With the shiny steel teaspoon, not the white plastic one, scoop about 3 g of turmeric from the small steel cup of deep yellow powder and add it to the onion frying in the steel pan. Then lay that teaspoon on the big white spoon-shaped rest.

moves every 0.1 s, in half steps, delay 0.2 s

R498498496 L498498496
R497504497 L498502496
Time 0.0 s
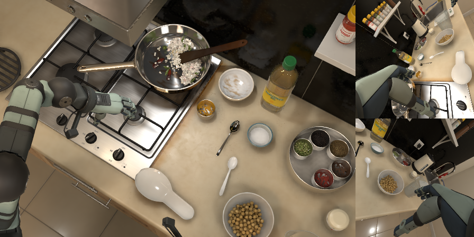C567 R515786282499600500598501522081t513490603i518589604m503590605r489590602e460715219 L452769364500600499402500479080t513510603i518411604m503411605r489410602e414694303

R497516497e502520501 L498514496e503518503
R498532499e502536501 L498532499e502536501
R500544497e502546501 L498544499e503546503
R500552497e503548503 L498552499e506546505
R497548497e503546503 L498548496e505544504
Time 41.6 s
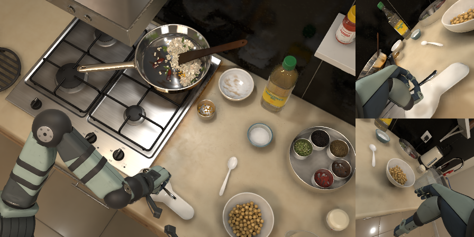C567 R515811282499600500598501522081t513490603i518589604m503590605r489590602e460740219 L481826333505599490442495419000t515468590i517456592m505463557r491465550e420742346

L502538494501500498500
L499532494500500497500
L498524496
L497518497501500498500
L497514497
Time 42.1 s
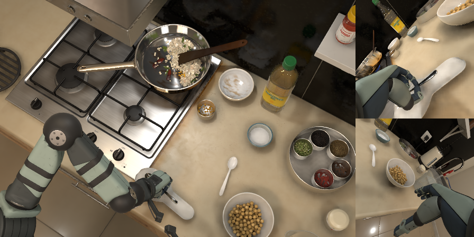C567 R515811282499600500598501522081t513490603i518589604m503590605r489590602e460740219 L481836332506599490442496419000t515468590i517456592m505463557r491465550e425746345

hold
hold
hold
Lt501497499i500504498
Lt500499500i500501499
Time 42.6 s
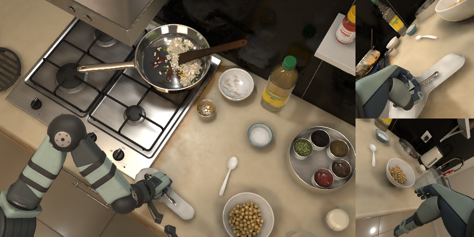C567 R515811282499600500598501522081t513490603i518589604m503590605r489590602e460740219 L481839333507599491442497419000t515469590i517456592m505463557r491465550e427747345

Lt500501500i500499500
L498500499
Li500498500
Lt500502500
L498498496t500504500i500497500
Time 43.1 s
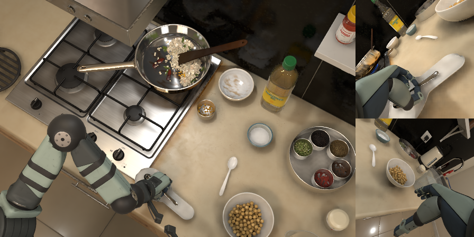C567 R515811282499600500598501522081t513490603i518589604m503590605r489590602e460740219 L481839333507599491442497419000t515469590i516455592m505463557r491465550e427747345

Lt500507501i499492500m500500502r500501502
Lt500507500i499491500m500500504r500501503
Lt500504500m500500504r500501504
Li499497500m500500503
Lm500500502r500500502
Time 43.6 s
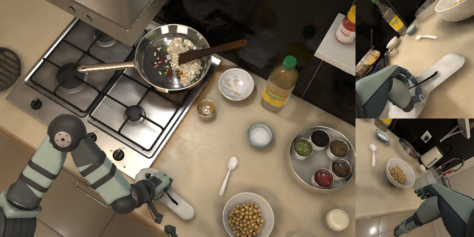C567 R515811282499600500598501522081t513490603i518589604m503590605r489590602e460740219 L481839332507599491442497419009t515476590i516446592m505463559r491466552e427747345

Lr500500502
Lm500500501
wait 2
L498496499
L498484499
L498470499
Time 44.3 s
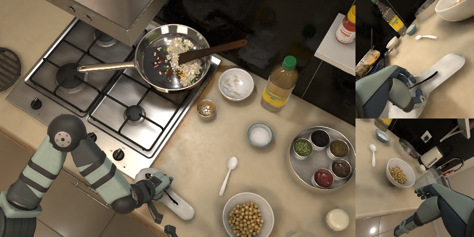C567 R515811282499600500598501522081t513490603i518589604m503590605r489590602e460740219 L481839332507599491442497419010t515477590i515445592m505463562r491466556e427747345

L497458497
L494450501
L491438508
L487428513
L482424516
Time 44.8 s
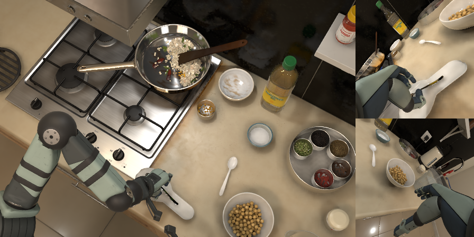C567 R515811282499600500598501522081t513490603i518589604m503590605r489590602e460740219 L481827333507599491442496419010t515477590i515445592m505463562r491466556e419741346

L480424518
L483434515e455474495
L487450510e469478490
L493474505
L497492500
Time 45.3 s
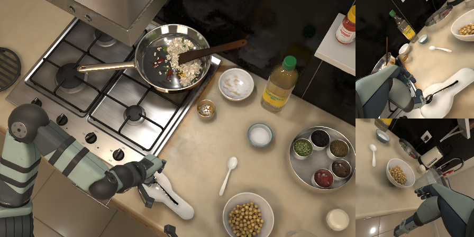C567 R515811282499600500598501522081t513490603i518589604m503590605r489590602e460740219 L476810338507599491442496419010t515477590i515445592m505463562r491466556e406734346

hold
hold
hold
hold
hold
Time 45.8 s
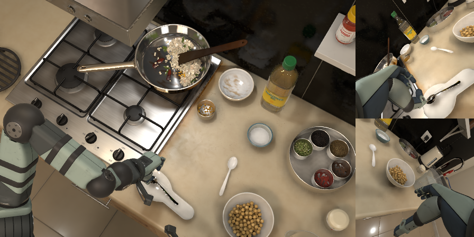C567 R515811282499600500598501522081t513490603i518589604m503590605r489590602e460740219 L476809338507599491442496419010t515477590i515445592m505463562r491466556e405734346

hold
hold
hold
hold
hold
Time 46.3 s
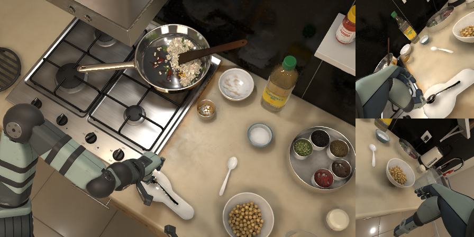C567 R515811282499600500598501522081t513490603i518589604m503590605r489590602e460740219 L476809338507599491442496419010t515477590i515445592m505463562r491466556e405734346

done
